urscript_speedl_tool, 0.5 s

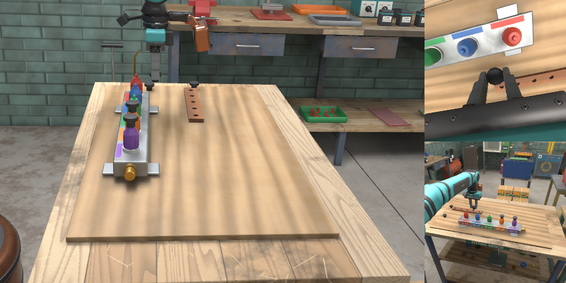R -130 386 1328, 0 100 1, -10 -1 100, 28. Camera 525, 2 40 92, 100 -5 0

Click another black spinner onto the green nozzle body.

speedl(in_tool([0.072, -0.191, -0.045, 0.00, 0.00, 0.00]), a=5)
rq_move(214)
